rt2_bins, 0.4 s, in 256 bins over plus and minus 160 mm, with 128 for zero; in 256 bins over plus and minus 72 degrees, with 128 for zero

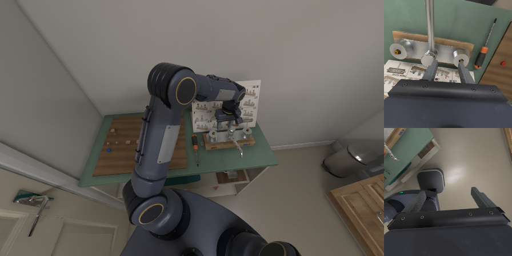R 331 -351 1286, 0 0 -100, 0 -100 0, 110. L 519 72 1022, 1 0 -100, -59 81 0, 49. Base. Head 25 52. Camera 41 31 1583, 56 27 -78, 43 -90 0

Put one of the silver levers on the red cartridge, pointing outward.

0 128 128 128 128 128 128 0 76 182 114 128 127 162 156 128 128 128 128 128
